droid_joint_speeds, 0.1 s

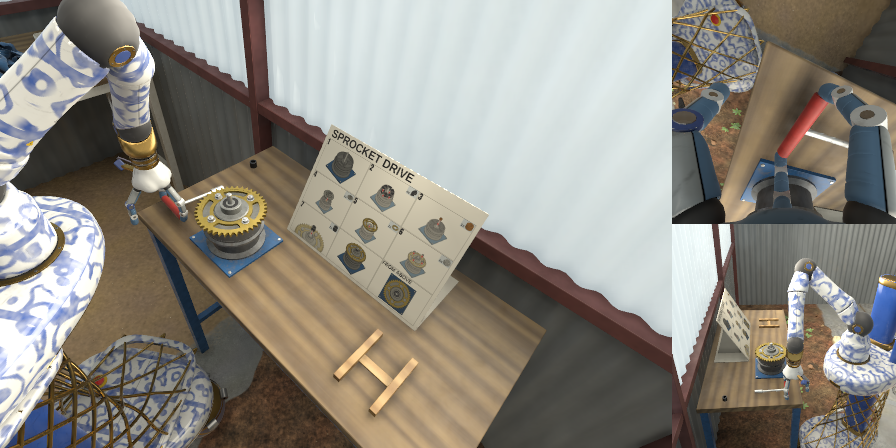R joints -114 -48 -130 137 -80 35 91, 349 -109 33, 1 0 -100, 75 -66 1, 113, tips 0 -74 147, 52 21 149, -58 28 148. Torso joints 576. Base. Camera -305 -621 756, 69 6 -72, 15 -99 7

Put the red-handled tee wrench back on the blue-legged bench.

[0.08, -0.26, 0.06, 0.00, -0.34, 0.17, 0.23, 0.31, 0.000, 0.000, 0.000, 0.000, 0.000, 0.000, 0.000, 0.000, 0.000, -0.013, 0.000, 0.000, 0.00]
